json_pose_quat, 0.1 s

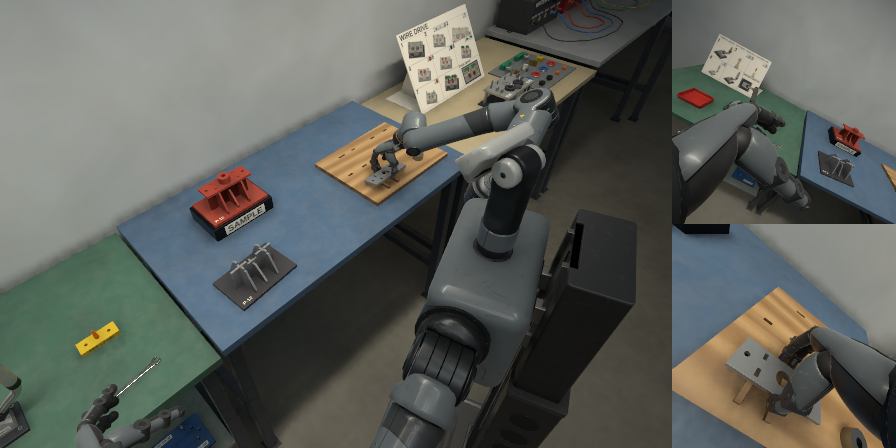R 460 -538 22, -8 8 -99, 95 -30 -10, 54, tips 17 10 124, 27 80 125, 6 81 125, -13 40 66. L 459 483 307, 12 -85 -51, -98 -19 9, 96, tips 17 13 122, 29 -106 123, 6 -107 125, -18 -107 121. Base. Camera 49 585 954, 34 -62 -70, -90 -44 -4
{"right": {"position": [0.460, -0.538, 0.022], "rotation": [0.055, -0.808, -0.587, 0.010], "gripper": 0.054, "thumb": [0.017, 0.010, 0.124], "index": [0.027, 0.080, 0.125], "middle": [0.006, 0.081, 0.125], "ring": [-0.013, 0.040, 0.066]}, "left": {"position": [0.459, 0.483, 0.307], "rotation": [0.346, 0.685, -0.533, 0.357], "gripper": 0.096, "thumb": [0.017, 0.013, 0.122], "index": [0.029, -0.106, 0.123], "middle": [0.006, -0.107, 0.125], "ring": [-0.018, -0.107, 0.121]}, "base": [0.000, 0.000, 0.000]}

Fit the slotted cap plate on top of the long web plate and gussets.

{"right": {"position": [0.460, -0.537, 0.022], "gripper": 0.036, "thumb": [0.019, 0.041, 0.118], "index": [0.026, 0.067, 0.123], "middle": [0.006, 0.066, 0.121], "ring": [-0.013, 0.040, 0.064]}, "left": {"position": [0.459, 0.484, 0.307]}}
